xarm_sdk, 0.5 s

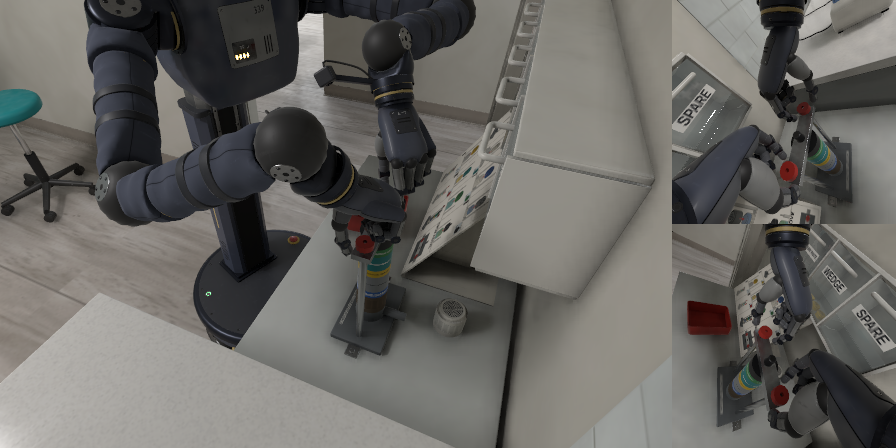R 600 -163 255, -1 0 -100, 30 95 0, 25, tips 15 19 124, 15 75 126, 7 43 74, -10 40 66, -22 39 59. L 555 -52 257, 0 0 -100, -89 46 0, 25, tips 15 -19 124, 15 -74 126, 7 -43 74, -10 -40 66, -22 -39 60. Camera 865 -474 661, -53 51 -68, 69 72 0
right.set_servo_cartesian([600.3, -162.6, 254.9, -179.8, -0.3, 162.4])
right.set_gripper_position(224)
right.move_thumb(15.1, 18.9, 124.4)
right.move_index(15.3, 75.0, 125.9)
right.move_middle(6.5, 43.4, 74.5)
right.move_ring(-9.6, 40.4, 65.6)
right.move_little(-21.6, 39.3, 59.4)
left.set_servo_cartesian([555.1, -51.5, 257.0, -179.9, 0.0, -117.5])
left.set_gripper_position(218)
left.move_thumb(15.1, -19.2, 124.4)
left.move_index(14.9, -74.5, 125.7)
left.move_middle(6.6, -43.2, 73.9)
left.move_ring(-10.1, -40.2, 66.0)
left.move_little(-21.6, -38.6, 59.6)

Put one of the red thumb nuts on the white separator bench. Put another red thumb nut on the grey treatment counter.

right.set_servo_cartesian([600.7, -162.8, 254.6, -179.8, -0.3, 162.4])
right.set_gripper_position(114)
right.move_thumb(15.2, 27.3, 124.4)
right.move_index(15.4, 66.5, 125.1)
right.move_ring(-9.6, 40.6, 65.6)
right.move_little(-21.4, 39.3, 59.5)
left.set_servo_cartesian([555.2, -51.2, 256.5, -179.9, 0.0, -117.5])
left.set_gripper_position(93)
left.move_thumb(15.3, -27.8, 124.4)
left.move_index(15.5, -61.7, 125.8)
left.move_middle(6.6, -43.2, 74.0)
left.move_ring(-10.4, -40.3, 65.4)
left.move_little(-21.3, -38.6, 59.7)
